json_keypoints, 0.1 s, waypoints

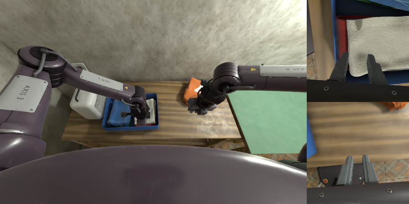R 381 -215 213, 14 0 -99, -1 -100 0, 16. L 384 60 92, 17 0 -99, 99 0 17, 32. Base. Head 0 60. Camera 122 -2 759, 50 0 -87, 0 -100 0
{"right": {"points": [364.1, -215.4, 331.4, 380.9, -197.3, 212.6, 380.7, -232.9, 212.5]}, "left": {"points": [363.2, 60.3, 210.3, 409.5, 59.8, 96.6, 358.1, 59.7, 87.6]}, "base": [0.0, 0.0, 0.000], "head": [-0.001, 1.048]}

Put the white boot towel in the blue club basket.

{"right": {"points": [360.4, -217.7, 331.6, 377.2, -199.8, 212.8, 377.0, -235.4, 212.7]}, "left": {"points": [359.1, 61.5, 226.2, 405.9, 61.3, 112.7, 354.6, 61.1, 103.5]}, "base": [-0.1, -0.3, 0.000], "head": [0.015, 1.042]}
